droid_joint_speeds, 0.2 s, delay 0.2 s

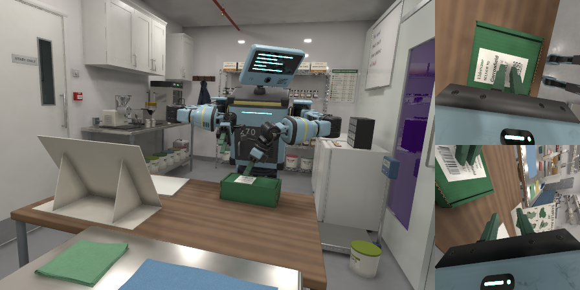R joints 107 35 -95 132 27 -92 8, 500 -103 1064, 85 4 -52, 52 -3 85, 38. L joints 104 25 -91 85 99 -65 -36, 535 25 968, 1 -42 -91, -100 5 -3, 12. Torso joints 465. Base. Camera 1658 199 1280, -95 -26 -17, -28 96 4

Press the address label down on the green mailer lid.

[0.00, 0.01, 0.00, 0.00, 0.00, 0.02, -0.01, 0.09, -0.12, 0.01, -0.04, 0.03, -0.12, 0.09, 0.02, 0.89, 0.000, 0.000, 0.000, 0.00]
